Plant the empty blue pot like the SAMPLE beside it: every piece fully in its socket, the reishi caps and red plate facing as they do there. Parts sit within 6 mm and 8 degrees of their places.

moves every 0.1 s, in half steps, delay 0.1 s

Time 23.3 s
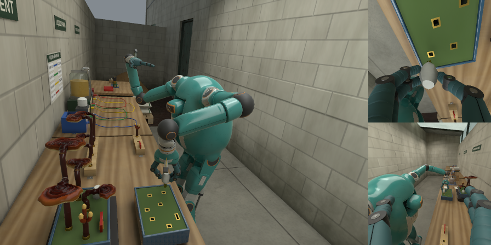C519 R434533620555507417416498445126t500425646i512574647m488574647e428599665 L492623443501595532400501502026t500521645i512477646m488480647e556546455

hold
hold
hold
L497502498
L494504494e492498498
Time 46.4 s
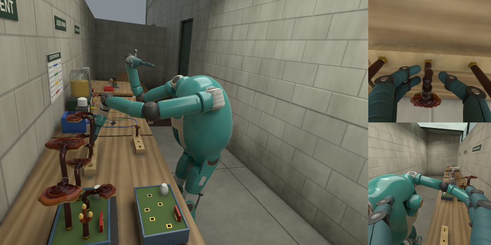C519 R434533620555507417416498445126t500425646i512574647m488574647e428599665 L385635542471595490530500405031t500524646i512476647m488477647e466577509

L497528498t500495500i500505500m500505500
L497518498t500495500i500505500m500505500
Lt500495500i500505500m500505500
Lt500495500i500505500m500505500
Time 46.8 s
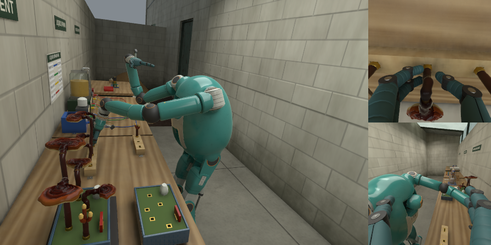C519 R434533620555507417416498445126t500425646i512574647m488574647e428599665 L384640542471595491530500404020t500519646i512482647m488482647e467580511

Lt500495500i500505500m500505500
Lt500495500i500505500m500505500
Lt500495500i500502500m500505500
Lt500499500m500501500
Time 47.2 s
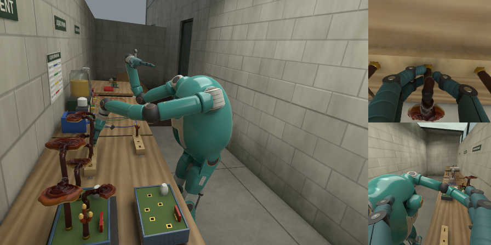C519 R434533620555507417416498445126t500425646i512574647m488574647e428599665 L384640542470595491530500404009t500513646i512486647m488487647e467580511

Lt500495498i500505498m500504498
Lt500491496i500508497m500507497
Lt500488495i500510496m500510496
Lt500489495m500509496
Lt500489495i500511496m500510496
hold
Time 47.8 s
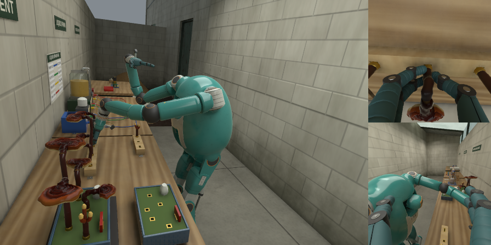C519 R434533620555507417416498445126t500425646i512574647m488574647e428599665 L384640542471595491530500404007t500511645i512487647m488488646e467580511

L500498500
L500488500
L500472500
L500452500
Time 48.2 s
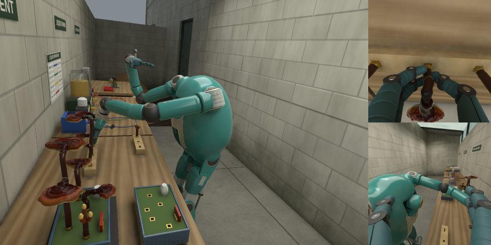C519 R434533620555507417416498445126t500425646i512574647m488574647e428599665 L384638542471595491530500404006t500511645i512487646m488489646e466579510

L504438500500502500500
L520432502500512500500
L533430503500520500500
L544442495501528498500
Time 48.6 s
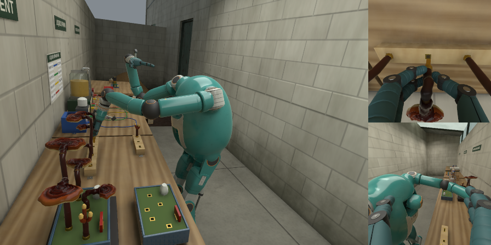C519 R434533620555507417416498445126t500425646i512574647m488574647e428599665 L386624542470595492524500403006t500511645i512487646m488489646e467574506

L550454489501536498500
L552466481500538500500
L552472472500536500500
L551476467499536497500
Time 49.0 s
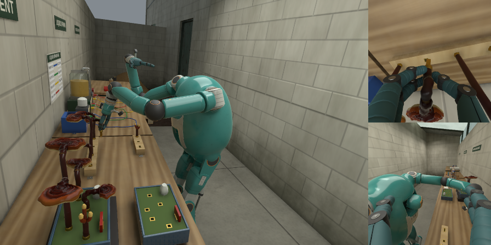C519 R434533620555507417416498445126t500425646i512574647m488574647e428599665 L397615539469595501498500400006t500511645i512487646m488489646e472571493

L550480464499538497500
L548482460501538498500
L548486456501536498500
L546488455500536500500
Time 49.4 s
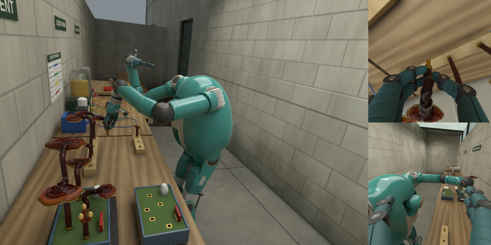C519 R434533620555507417416498445126t500425646i512574647m488574647e428599665 L408610531471595510470500405006t500511645i512487646m488489646e481570480

L543490453500538500500
L542492450501538498500
L542494450499538497500
L540494449498536499500
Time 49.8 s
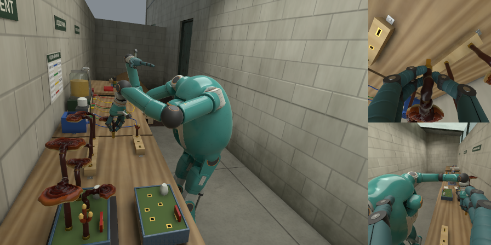C519 R434533620555507417416498445126t500425646i512574647m488574647e428599665 L418608520475595518444501417006t500511645i512487646m488489646e492569470

L539496446500536500500
L539496446500538500500
L538498448498538499500
L537498447499538497500
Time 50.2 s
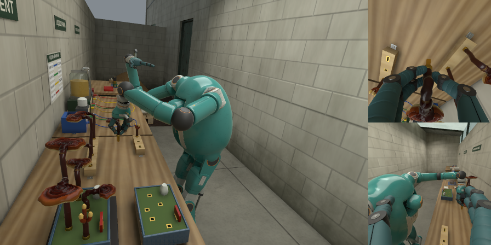C519 R434533620555507417416498445126t500425646i512574647m488574647e428599665 L427607509481595524423501436006t500511645i512487646m488489646e503568463

L535500446501538498500
L536500445500536500500
L538500445498536499500
L535502446498538499500
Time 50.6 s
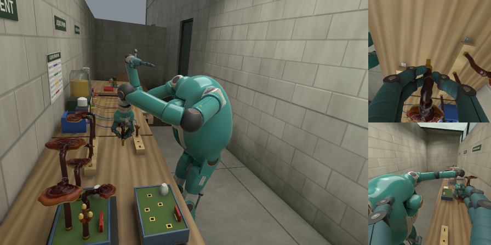C519 R434533620555507417416498445126t500425646i512574647m488574647e428599665 L436607497489595529408501460006t500511645i512487646m488489646e511567458

L535502446500538500500
L536504445498538499500
L535504446498538499500
L534504448498538499500
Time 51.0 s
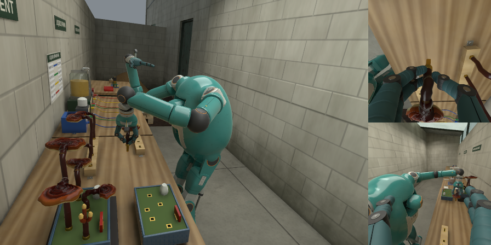C519 R434533620555507417416498445126t500425646i512574647m488574647e428599665 L444608485498595530401501488006t500511645i512487646m488489646e517566456

L533506445498536499500
L535506446501536498500
L535506446501538498500
L535506446498538499500
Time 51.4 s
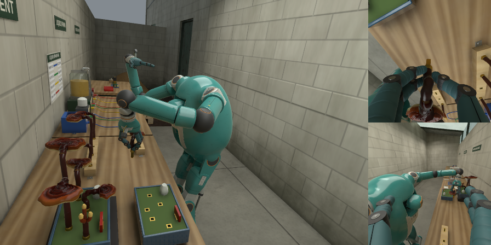C519 R434533620555507417416498445126t500425646i512574647m488574647e428599665 L452609473507595530401502516006t500511645i512487646m488489646e522565455

L535508446498538499500
L535508446498538499500e516478495
L535508446498538499500e516474495
L534508448500538500500
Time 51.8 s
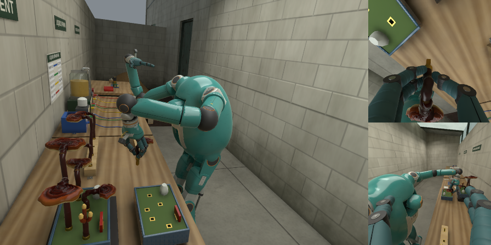C519 R434533620555507417416498445126t500425646i512574647m488574647e428599665 L460610461515595526410502543006t500511645i512487646m488489646e525563454

L536512449500538500500
L537512447498538499500e517484498
L537512447498538499500e517480498
L537512450500536500500
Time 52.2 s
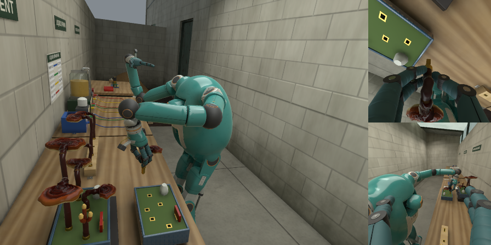C519 R434532620555507417416498445126t500425646i512574647m488574647e428599665 L468613450522595521426502567006t500511645i512487646m488489646e528560453

L536516452500536500500
L537514450498538499500
L539514451498538499500
L540516454498538499500
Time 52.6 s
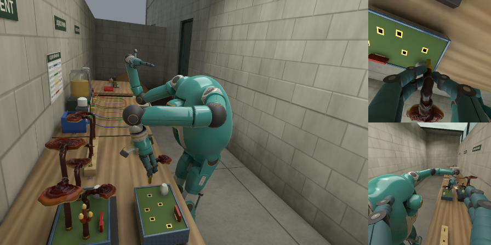C519 R434533620555507417416498445126t500425646i512574647m488574647e428599665 L477616439527595514448503585006t500511645i512487646m488489646e532558453

L541520452498534499500
L542522455500528500500
L540522458500520500500
L531520469500512500500
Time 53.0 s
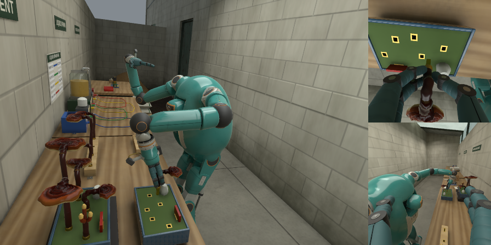C519 R434533620555507417416498445126t500425646i512574647m488574647e428599665 L486621428530595507469503595006t500511645i512487646m488489646e538558452

L520516481
L509508492
hold
hold
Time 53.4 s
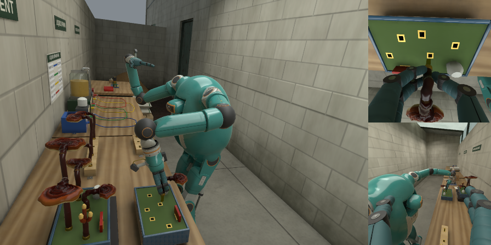C519 R434533620555507417416498445126t500425646i512574647m488574647e428599665 L490623425530595506472502596006t500511645i512487646m488489646e540558452

hold
L497500501
L495502502501502498500
L493504501505502496500
L493506501
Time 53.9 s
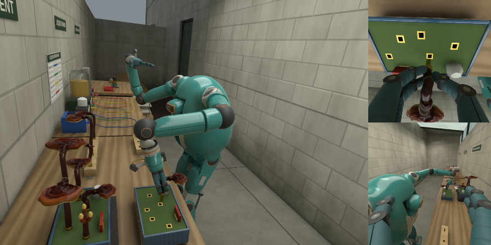C519 R434533620555507417416498445126t500425646i512574647m488574647e428599665 L489624425531595507473502596006t500511645i512487646m488489646e540558452

L496508500502500497500
L497508501
L497508501
L498510499
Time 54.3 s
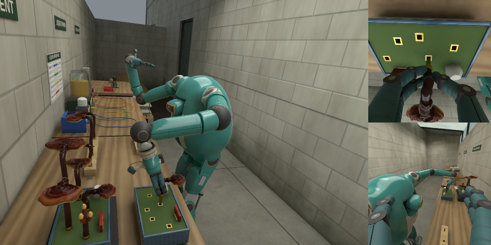C519 R434533620555507417416498445126t500425646i512574647m488574647e428599665 L488625425533594508473501596006t500511645i512487646m488489646e537560452

L500510500
L500508500
L500508500
L500508500
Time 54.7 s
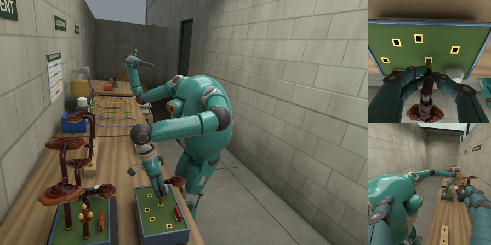C519 R434533620555507417416498445126t500425646i512574647m488574647e428599665 L488627425533594508473501596006t500511645i512487646m488489646e536561452

L500508500
L500510500
L500510500
L500510500
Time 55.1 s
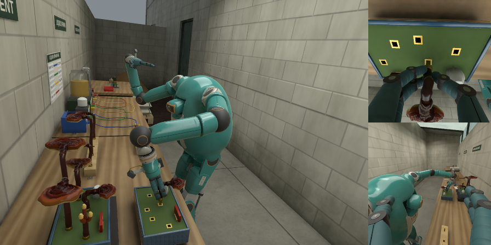C519 R434533620555507417416498445126t500425646i512574647m488574647e428599665 L488629425533594508473501596006t500511645i512487646m488489646e536562452

L500510500
L500512500
L500512500
L500510500
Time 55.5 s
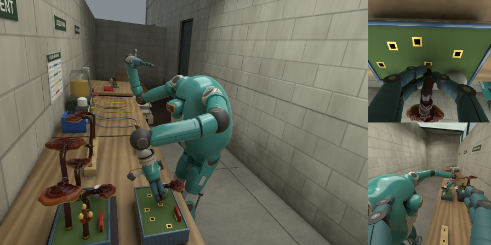C519 R434533620555507417416498445126t500425646i512574647m488574647e428599665 L488632425533594508473501596006t500511645i512487646m488489646e536563452

L500510500
L500512500
L500512500
L500510500
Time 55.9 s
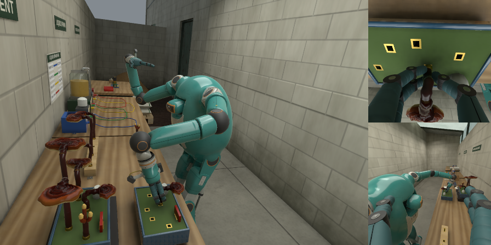C519 R434533620555507417416498445126t500425646i512574647m488574647e428599665 L488634425533594508473501596006t500511645i512487646m488489646e536564452

L500508500
L500500500
hold
hold
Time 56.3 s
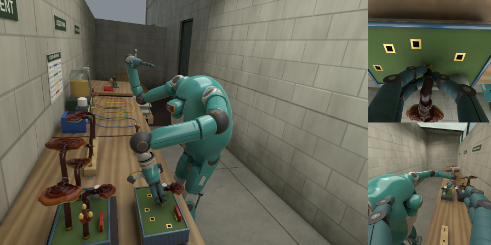C519 R434533620555507417416499445126t500425646i512574647m488574647e428599665 L488634425533594508473501596006t500511645i512487646m488489646e536564452

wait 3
Lt500493497i500506498m500506498
Lt500498500i500502500m500501500
L500502500t500501500i500499500m500499500
Lt500502500i500498500m500498500
Lt500503500i500496500m500497500
Lt500506500i500495500m500495500
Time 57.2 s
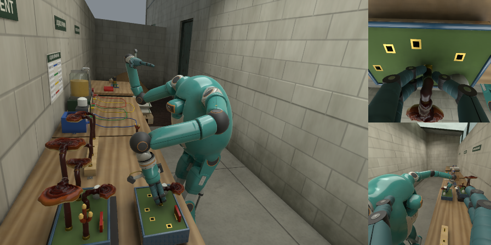C519 R434533620555507417416498445126t500425646i512574647m488574647e428599665 L488635425533594508473501596010t500513646i512486647m488487647e536564452

Lt500514500i500485500m500485500
Lt500518500i500484500m500482500
Li500488500m500486500
hold
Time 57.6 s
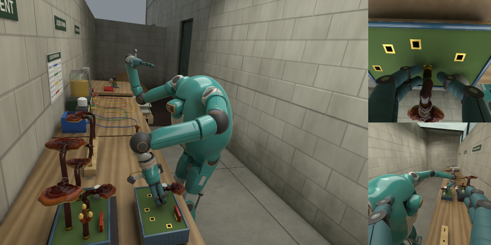C519 R434533620555507417416498445126t500425646i512574647m488574647e428599665 L488635425533594508473501596034t500525646i512474647m488475647e536565452

hold
hold
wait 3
L498498499
L497492501
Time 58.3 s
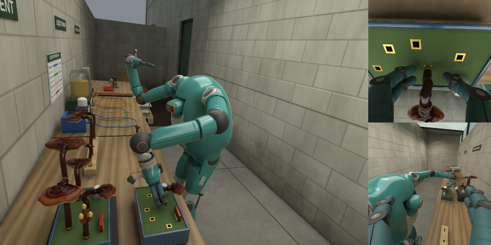C519 R434533620555507417416498445126t500425646i512574647m488574647e428599665 L488635425533594508473501596048t500533646i512468647m488468647e536565452

L494482499
L487472495
L471464490500498500500
L455460491500496500500
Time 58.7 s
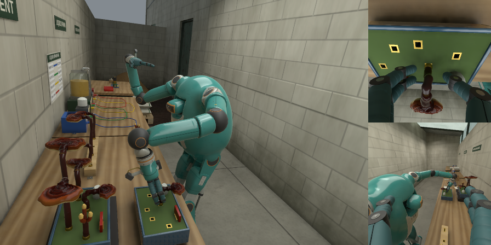C519 R434533620555507417416498445126t500425646i512574647m488574647e428599665 L486630424533594508473501596048t500533646i512468647m488468647e534564452

L444460505497492501500
L443462528492486502500
L444466554487482507500
L446470575486480513500
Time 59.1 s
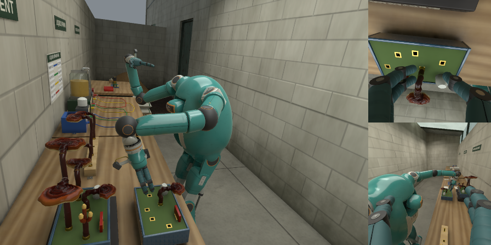C519 R434533620555507417416498445126t500425646i512574647m488574647e428599665 L474621427531595507465504594048t500533646i512468647m488468647e525562454

L454472589486478517500
L462478596485476519500
L471482596484476523500
L474486598487476527500
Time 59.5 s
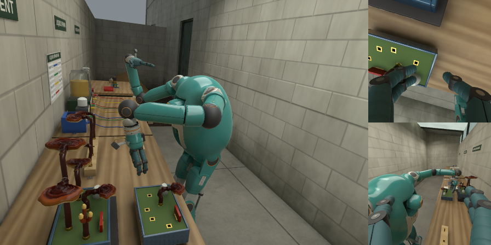C519 R434533620555507417416498445126t500425646i512574647m488574647e428599665 L464616447518598499449510586048t500533646i512468647m488468647e528560453

L478488596491476527500
L478490596493478528500
L480490597495478529500
L482492600498476529500
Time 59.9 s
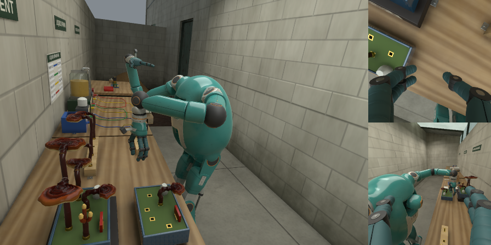C519 R434533620555507417416498445126t500425646i512574647m488574647e428599665 L458613468497600491434504575048t500533646i512468647m488468647e532558453

L483494603500476528500
L482496605504476525500
L482496605510476519500
L483498603514476515500
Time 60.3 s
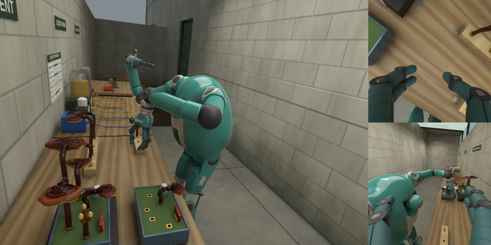C519 R434533620555507417416498445126t500425646i512574647m488574647e428599665 L453612491479597489422490562048t500533646i512468647m488468647e528561453

L483498603518476508500e436522519
L483500603523478499500e429522524
L483500603526478494500e425526531
L481504602526476490500e427528537
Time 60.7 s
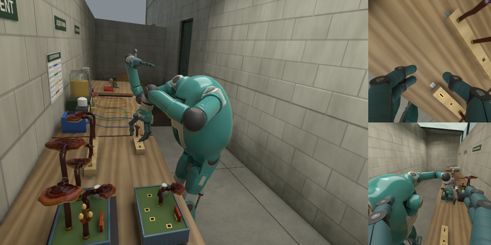C519 R434533620555507417416498445126t500425646i512574647m488574647e428599665 L449611514476597500413479545048t500533646i512468647m488468647e514566457

L481504602525478489500
L483506603525478489500
L485510604524478486500
L481508602521478484500
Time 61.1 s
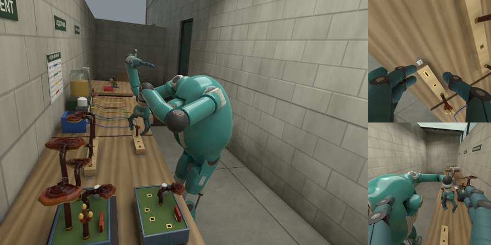C519 R434533620555507417416498445126t500425646i512574647m488574647e428599665 L446612537484598514405480525048t500533646i512468647m488468647e498572466

L481512602518478485500
L483516603515476486500
L481518602512476484500
L481522599510478487500
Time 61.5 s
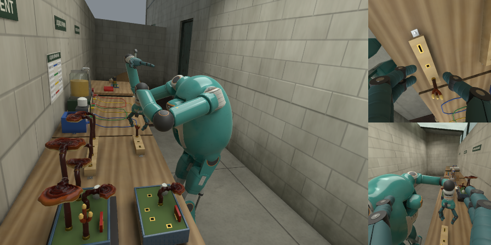C519 R434533620555507417416498445126t500425646i512574647m488574647e428599665 L442615560492597524401491506048t500533646i512468647m488468647e483578480

L480528597506478490500
L479530589505480491500
L481532574503486495500
L486532554501492498500
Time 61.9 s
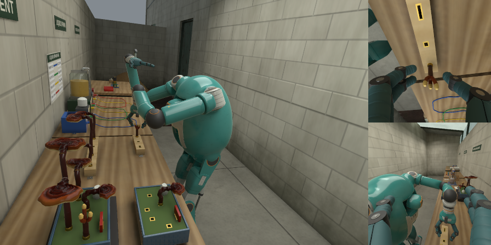C519 R434533620555507417416498445126t500425646i512574647m488574647e428599665 L437621581497596527400499490048t500533646i512468647m488468647e473582497

L489528533
L493520517
L497510505
hold
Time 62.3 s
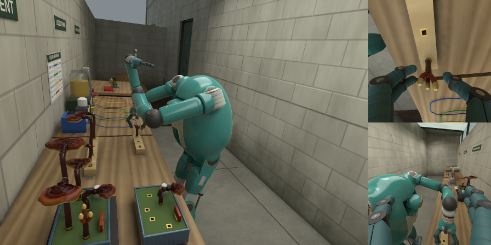C519 R434533620555507417416498445126t500425646i512574647m488574647e428599665 L435627587496596527401500488048t500533646i512468647m488468647e470584505

L500500500
hold
L499504502t500495500i500506500m500506500
L499520506
L498534508t500495500m500506500
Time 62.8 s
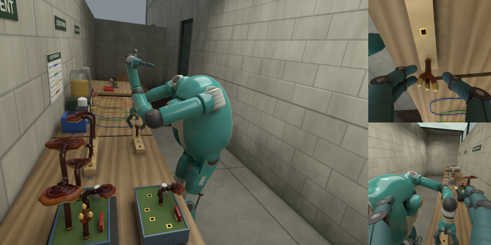C519 R434533620555507417416498445126t500425646i512574647m488574647e428599665 L435628588496596527401499488044t500531646i512471647m488470647e470585505

L498538508501500498500t500495500i500506500m500506500
L498534508t500495500i500506500m500506500
L499524506t500495500i500506500m500506500
L500514504t500495500i500506500m500506500
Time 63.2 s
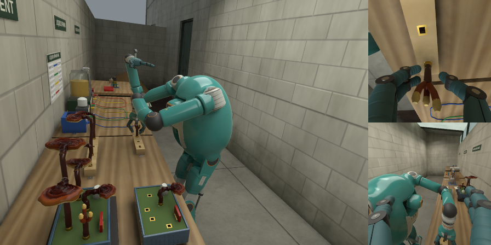C519 R434533620555507417416498445126t500425646i512574647m488574647e428599665 L435635589497596528401500488031t500525646i512477647m488477647e471589507

L501508503t500495500i500506500m500506500
Lt500495500i500506500m500506500
L500500500t500495500i500506500m500506500
Lt500495500i500506500m500506500
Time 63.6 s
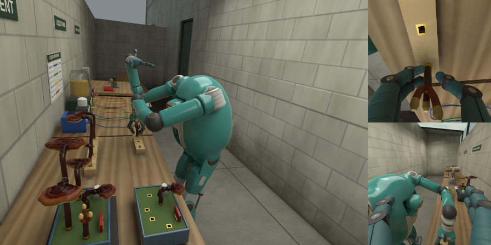C519 R434533620555507417416498445126t500425646i512574647m488574647e428599665 L435637590497596528401500488018t500519646i512484647m488484647e471590507

Lt500495500i500506500m500506500
Lt500495500i500506500m500506500
Lt500495500i500502499m500502499
Lt500499500i500502499m500503499
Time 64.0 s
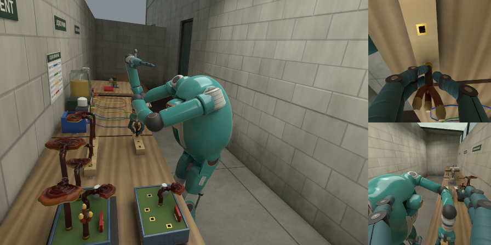C519 R434533620555507417416498445126t500425646i512574647m488574647e428599665 L435637590497596528401500488008t500514646i512489648m488489648e471590507

Lt500495498i500505498m500506498
Lt500491495i500509496m500510496
Lt500488494i500511495m500512495
hold
Lm500510496
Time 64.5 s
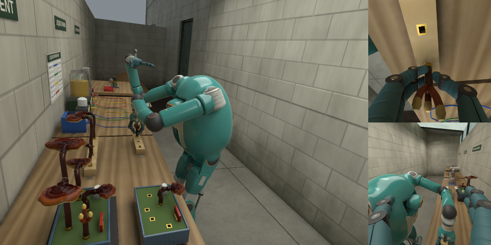C519 R434533620555507417416498445126t500425646i512574647m488574647e428599665 L435637590497596528401500488005t500512645i512490647m488490647e471590507

Li500511496
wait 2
L499486502
L499472502
L498456499
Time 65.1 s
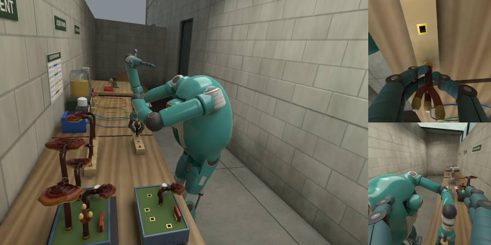C519 R434533620555507417416498445126t500425646i512574647m488574647e428599665 L435635590497596528401501488005t500512645i512490647m488490647e471589508

L498446495
L504448481
L510456462500504500500
L513464436500510500500
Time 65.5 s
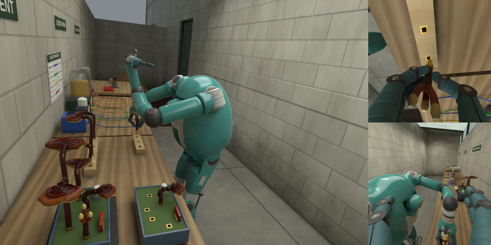C519 R434533621555507417416498445126t500425646i512574647m488574647e428599665 L435624587497596528401500488004t500512645i512491647m488490647e470584506

L515470417500516500500
L516476406498520499500
L516478399498522499500
L514478398498524499500
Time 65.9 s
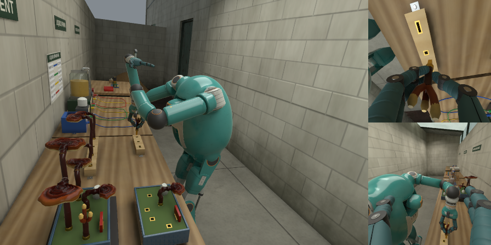C519 R434533620555507417416498445126t500425646i512574647m488574647e428599665 L439618568500596527400500501004t500512645i512492647m488490647e475580492

L516480399498524499500
L516482399498524499500
L514482398498524499500
L514484398498524499500e549490450
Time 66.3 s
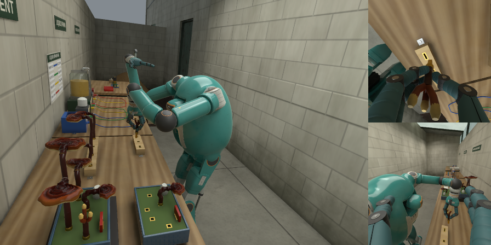C519 R434533620555507416416498445126t500425646i512574647m488574647e428599665 L442614546505596527402500519004t500512645i512492647m488490647e486577477

L514484398498524499500
L514484398498524499500
L514480398500524500500e551458458
L517484397498526499500e551456462
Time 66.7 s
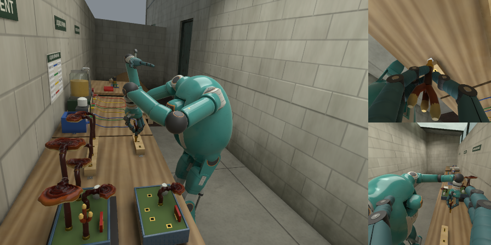C519 R434533620555507416416498445126t500425646i512574647m488574647e428599665 L446610523510596525407500537004t500512645i512492647m488490647e497574467

L517484397498526499500e547466469
L518486400498524499500e547462474
L519486398498524499500e545464477
L519484398497524501500e543462481
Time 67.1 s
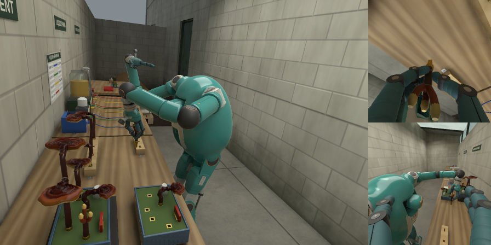C519 R434532620555507417416498445126t500425646i512574647m488574647e428599665 L450607500515596522415501553004t500512645i512492647m488490647e508565459

L520490399498524499500e539464483
L521488397500526500500e535470487
L523490398500526500500e533468491
L525492399497524501500e532472493
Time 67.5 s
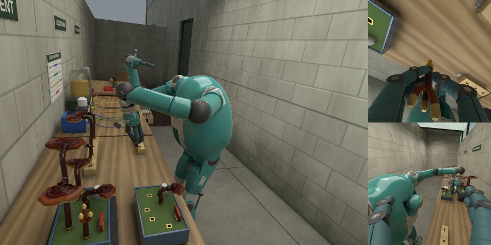C519 R434533620555507417416498445126t500425646i512574647m488574647e428599665 L455604477519596519427500568004t500512645i512492647m488490647e517557456

L527492400497524501500
L531496400498524499500
L534498400498526499500
L535500401497526501500
